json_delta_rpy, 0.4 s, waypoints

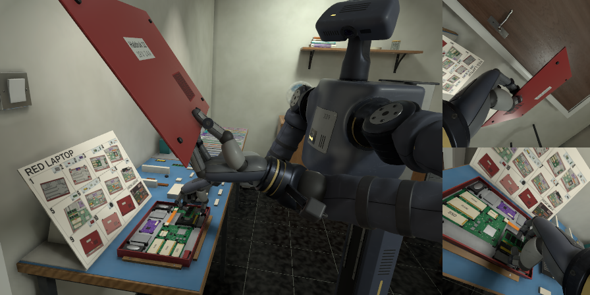R 486 -86 48, 5 -2 -100, 97 -26 5, 12, tips 18 28 107, 18 64 108, 6 45 62, -10 43 55, -22 41 51. L 482 321 443, 49 -14 86, -86 3 50, 0, tips 16 -41 124, 21 -53 124, 9 -51 125, -12 -49 118, -28 -53 108. Base. Camera 486 723 522, -11 -95 -29, -99 10 4

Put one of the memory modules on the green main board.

{"right": {"position": {"x": 45.1, "y": 85.6, "z": -3.8}, "rotation": {"roll": 0.4, "pitch": -0.1, "yaw": 0.1}, "grip": 0.00, "thumb": {"thumb_x": -0.4, "thumb_y": 3.3, "thumb_z": -2.2}, "index": {"index_x": 0.8, "index_y": -5.7, "index_z": -2.4}, "middle": {"middle_x": 0.0, "middle_y": -0.8, "middle_z": 0.5}, "ring": {"ring_x": -0.1, "ring_y": 0.3, "ring_z": -0.1}, "little": {"little_x": 0.8, "little_y": -0.8, "little_z": 0.6}}, "left": {"position": {"x": -0.6, "y": 0.4, "z": 0.4}, "rotation": {"roll": 0.0, "pitch": -0.2, "yaw": 0.0}, "thumb": {"thumb_x": 1.3, "thumb_y": -38.2, "thumb_z": -23.1}, "index": {"index_x": -2.5, "index_y": 22.3, "index_z": -12.5}, "middle": {"middle_x": -3.7, "middle_y": 12.0, "middle_z": -7.0}, "ring": {"ring_x": 0.3, "ring_y": 1.9, "ring_z": -0.9}}, "base": {"forward": -0.1, "left": 0.0, "turn_left": 0.0}}
